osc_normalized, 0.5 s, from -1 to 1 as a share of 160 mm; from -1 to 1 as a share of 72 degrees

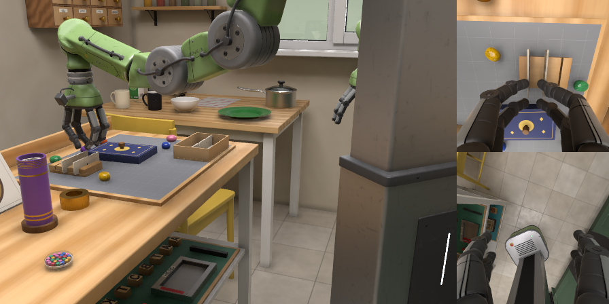R 367 -271 105, 4 2 -100, -40 -91 -3, 126, tips 18 -74 147, 18 74 147, -18 74 147, -18 -74 147. L 509 474 81, 0 -1 -100, 69 73 -1, 12, tips 18 14 147, 18 -14 146, -18 -14 146, -18 14 147. Base. Camera -620 578 377, 88 -38 -29, -40 -92 0

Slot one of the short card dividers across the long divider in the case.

[0.000, 0.002, 0.001, 0.000, 0.000, 0.000, -1.00, 0.000, 0.000, 0.000, 0.000, 0.000, 0.000, 0.000, 0.000, 0.000, 0.000, 0.000, 0.000, -0.012, 0.181, -0.001, 0.000, 0.000, 0.000, 0.82, 0.000, 0.000, 0.000, 0.000, 0.000, 0.000, 0.000, 0.000, 0.000, 0.000, 0.000, 0.000, 0.000, 0.000, 0.000]
